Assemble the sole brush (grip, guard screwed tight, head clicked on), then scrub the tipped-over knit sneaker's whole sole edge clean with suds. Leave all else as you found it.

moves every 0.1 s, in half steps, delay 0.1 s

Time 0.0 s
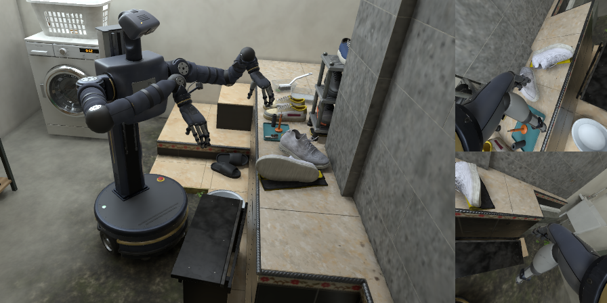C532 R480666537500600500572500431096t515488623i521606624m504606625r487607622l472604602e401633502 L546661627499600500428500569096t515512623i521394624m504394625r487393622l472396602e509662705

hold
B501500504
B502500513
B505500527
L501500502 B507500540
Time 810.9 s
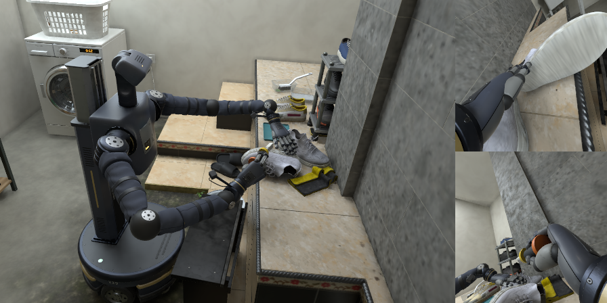C532 R539673522533494594562426474014t509531623i522556624m507564625r490543556l478542550e450685435 L573712598508598483458519589029t556396574i527357597m504347602r482355597l460377585e490687656

Rt509532487 Li500514513
L498520504
hold
hold
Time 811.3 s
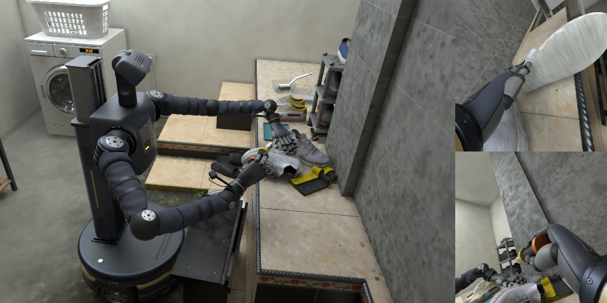C532 R539673522533494594562426474014t510531624i522556624m507564625r490543556l478542550e450685435 L573712598508598482458520589029t556396574i526357597m504347602r482355597l460377585e490687656

R510500488494500502500 L500506502504500502500i501514513
R517498474488498504500t509532486 L500490500502500500500
R521496465486498506500 L500478502
R521494463484498508500 L498470502i501509507
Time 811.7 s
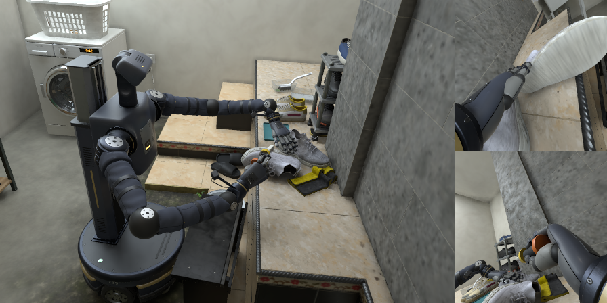C532 R542673519532500595564426478014t512531624i522556624m507564625r490543556l478542550e449683434 L573710598509598481458521588026t556396574i526363604m504347602r482355597l460377585e490687657

R523494459480500509500 L496466500i501504503
R525494453480504511500 L494460498
R525494449480508511500i498488495m498479489 L488460498502500496500i500490491
R526494447478510511500 L484462498504500492500i499488489
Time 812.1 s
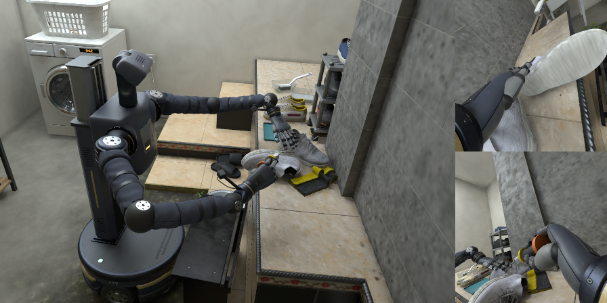C532 R547673509533516593569429488014t513531624i523557624m507564625r490543556l478542550e447674432 L572703598509598483458519589023t556396574i527369609m504347602r482355597l460377585e491684656

R528494447478514513500 L478466495508502488500i499490490
R530496445480518513500 L470468491512502484500i500495495
R528498443480522513500t507532486m496479490 L466470491513502480500i500498498
R528498443480524513500 L464472491513502480500
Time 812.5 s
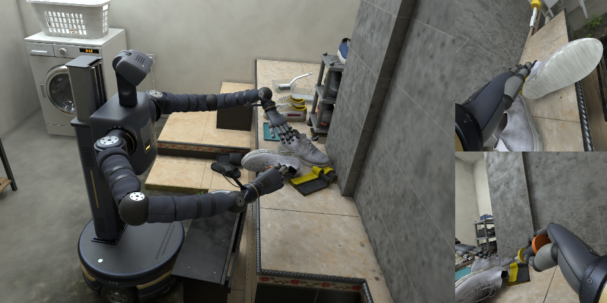C532 R554673497541534585575434491014t513531624i523557624m510564625r490543556l478542550e445665430 L567695596519598490461517591029t556396574i527357597m504347602r482355597l460377585e488682661

R528498441482528511500 L462474493513502482500
R528500441486532510500t508533486 L462474493513504482500
R526502443488536510500 L462474491515504480500
R526504445488538508500 L464474491515502480500e487482520
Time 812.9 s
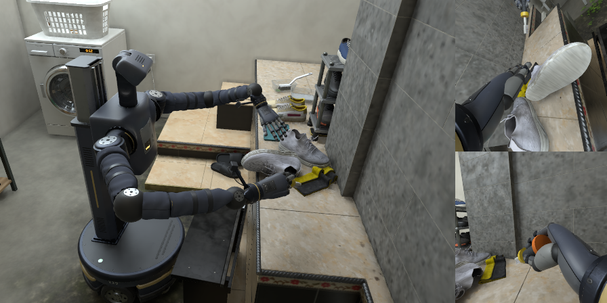C532 R561673483554548569577439481014t516531624i522557624m511563625r490543556l478542550e442661429 L560689595533594499465513593029t556396574i527356597m504347602r482355597l460377585e485680666

R524506445490540506500 L464474491513502482500
R524508443494540504500 L464472491513502482500
R522506445498542502500 L462474491513502482500
R521506449498542500500 L462474491513502482500
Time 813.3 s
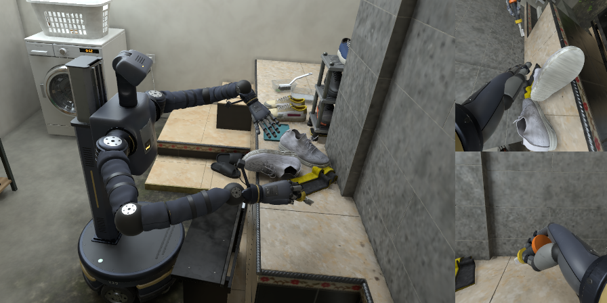C532 R567675470569554547572441463014t518531624i522557624m511562625r490543556l478542550e441674429 L552683593546588508468508594029t556396574i527356597m504347602r482355597l460377585e482677670

R521508453498540498500t503533486i499489496m494481490 L464474493513502482500
R519508457500538496500e518534517 L464474493513502480500
R517508460502536494500e521530519 L464476491515502482500
R517506464502534492500t499531486m497480489e523528521 L466478491512502484500
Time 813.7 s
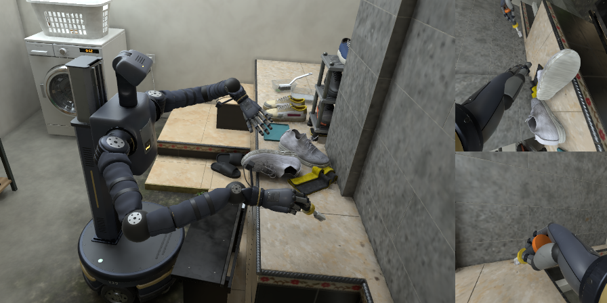C532 R572677459581553525557440444011t521533624i523556624m507561624r490543556l478542550e445684432 L545677592559579516470503595029t556396574i527356597m504347602r482355597l460377585e481674672

R515508470502530494500 L476482493508502488500
R513506476502526494500 L486490498506502492500
R508504486500516496500t497530487i498491496m497481490 L492496500
hold
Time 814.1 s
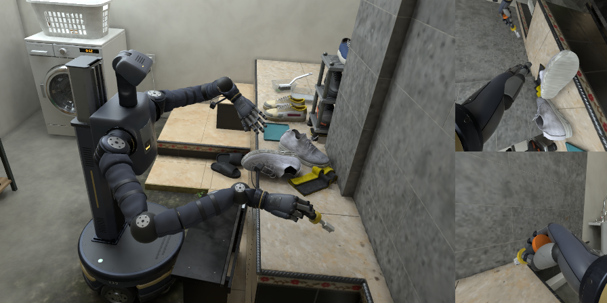C532 R575678452587549508541439432011t521533624i523556624m508561624r490543556l478542550e449689436 L540674591565573520471499596029t556396574i527356597m504347602r482355597l460377585e481672672

Rt496530486
L500498500
hold
Rt495529487i499492497
hold
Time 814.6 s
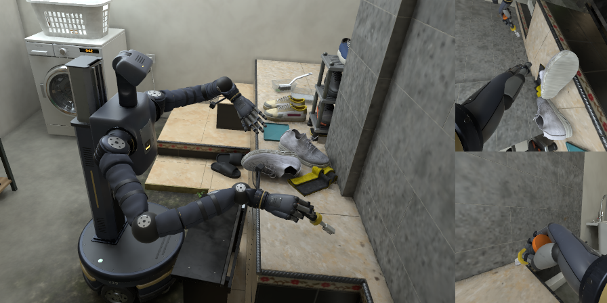C532 R575678451587549507540439432010t520533624i523555624m505561624r490543556l478542550e450689437 L540674591565573520471499596029t556396574i527356597m504347602r482355597l460377585e481672672

hold
R498498500t494530487i499493497
R498496500
hold
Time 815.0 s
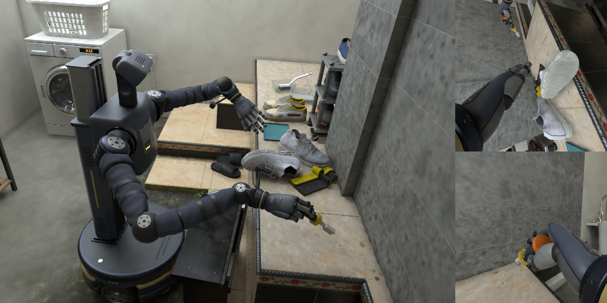C532 R575678451587549507540439432010t519533624i523554624m505561624r490543556l478542550e450689437 L540674591565573520471499596029t556396574i527356597m504347602r482355597l460377585e481672672

hold
Rt495530486i499495498m500480489
hold
Lt503502501i500502502
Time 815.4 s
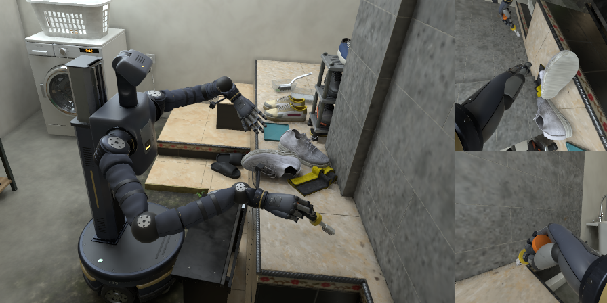C532 R575678451587549507540439432010t517533624i523554623m505562624r490543556l478542550e450689437 L540674591565573520471499596029t556396574i527356597m504347602r482355597l460377585e481672672

Lt519519511i498510510m500506506r501502503
Lt521548530i497518517m500518515r502511511l502503504
Lt500576544i496526520m499533520r504523518l505506507
Lt456590540i496526517m499533516r504526518l508512512
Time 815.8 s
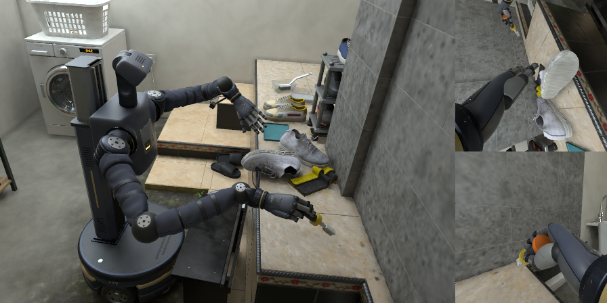C532 R575678451587549507540439432010t516533624i523553623m505562624r490543556l478542550e450689437 L540674591565573520471499596039t573414586i525366607m504354609r483358601l461378586e481672672

Rt496530486i499497498 Lt441570521i497519510m500528508r503525513l509513512
Lt459541504i499511505m500515503r502517507l506510509
Lt483519497l503504504
Lt491507498i500502501l502504503
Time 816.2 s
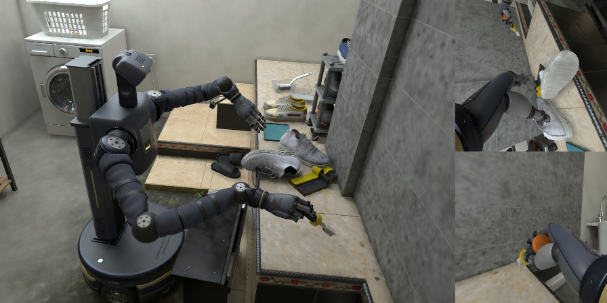C532 R575678451587549507540439432010t515533624i523554623m506563624r490543556l478542550e450689437 L540674591565573520471499596096t524505625i521392623m504392625r487390621l470392599e481672672

Lr500501500
R500500502 L500500502l501502501 B497500494
B487500480
R496498498 B475501463
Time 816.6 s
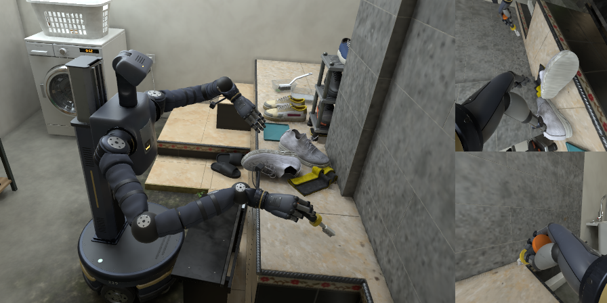C532 R574678451587549507540439432010t515533624i523553622m506563624r490543556l478542550e449689437 L540674590565573520472499596096t515512623i521394624m504393625r488393622l472396602e481672672

Ri500498500m499478489 L492494496 B468501452
R492494496 B470501454
B478501466
R506502503 B489500484
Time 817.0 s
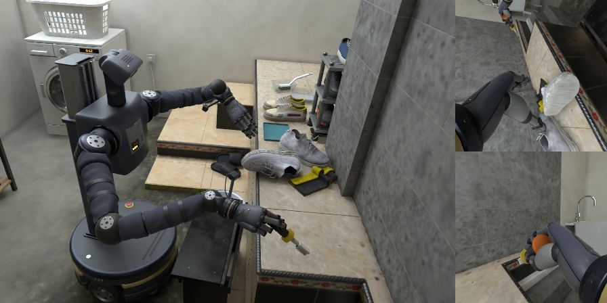C532 R546678431587549496531438428010t510533623i523552623m512564625r490543556l478542550e421689433 L530673574567573511484499599096t515512623i521394624m504393625r488393622l473399604e482672662

R509502505t506529488i499500500 L504504503
Rt508529487
hold
Rt509530487m493477488
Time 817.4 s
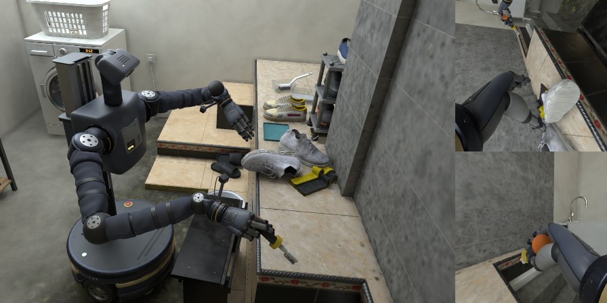C532 R541678428587549493529439427010t508533623i522552623m511564625r490543556l478542550e415689433 L529674571567573510487499599096t515512623i521394624m504393625r488393622l473399604e482672661

hold
Rt509530487m493476487
hold
hold
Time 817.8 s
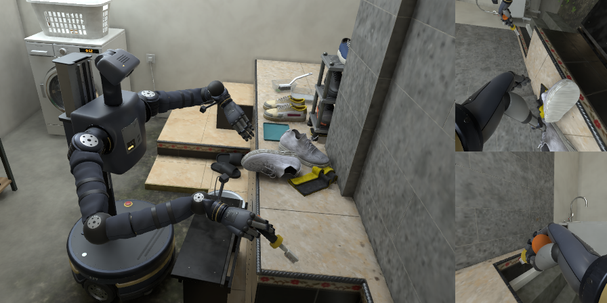C532 R541678428587549493529439427010t510533623i522553623m511564625r490543556l478542550e415689433 L529674571567573510487499599096t515512623i521394624m504393625r488393622l473399604e482672661

R506502511500494500500t506529488i501500500m496479489
R512506527500488500500t504526489i501501500m497481490
R520512548500480500500t503524491i501502501m498482492
R528516563500474500500t499521492i500502501m500484493
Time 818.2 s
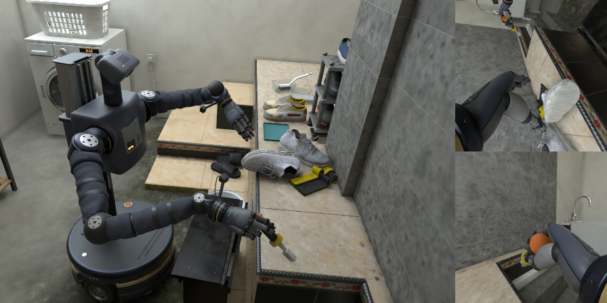C532 R542679431587549497532438428009t517534624i523554623m505562624r490543556l478542550e416690434 L528674571567573510487499599096t515512623i521394624m504393625r488393622l473399604e482672661

R533520570500470500500t497519493m500483493
R531522569500470500500t496518493m501483492e519500510
R526532557500474500500
R520542542500480500500t495518493m501485493
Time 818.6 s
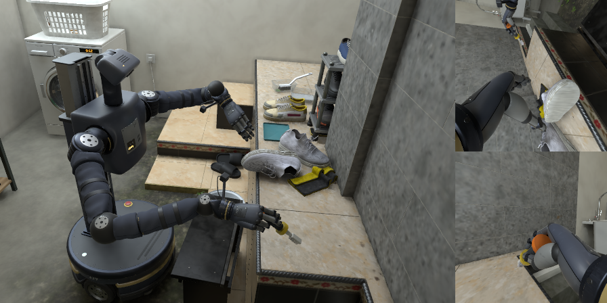C532 R549683446586549516547439436010t518534624i523556624m504562624r490543556l478542550e419691436 L529674571567573510487499599096t515512623i521394624m504393625r488393622l473399604e482672661

R511552525
R503554510i500496499m500496500
R501552504t498506498i500495498
R500552498500500500500
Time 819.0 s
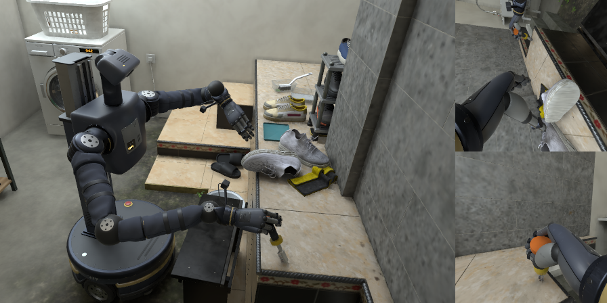C532 R551693453584549523552438441000t515545620i523556624m506551620r490543556l478542550e421697439 L528674571567573510487499599096t515512623i521394624m504393625r488393622l473399604e482672661

R500540498t499507498i499496499m500497500
R500526500
R500516500i499496499
R502512500i499495499m499496499
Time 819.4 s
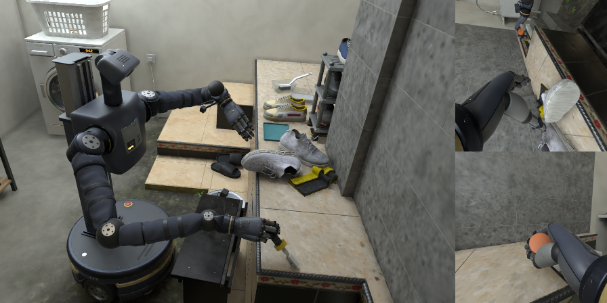C532 R551702453584549523552438441000t514544621i523555624m506552622r490543556l478542550e420703442 L528674571567573510487499599096t515512623i521394624m504393625r488393622l473399604e482672661

Rm499495498
R500504500
Ri499495498m500494497
hold
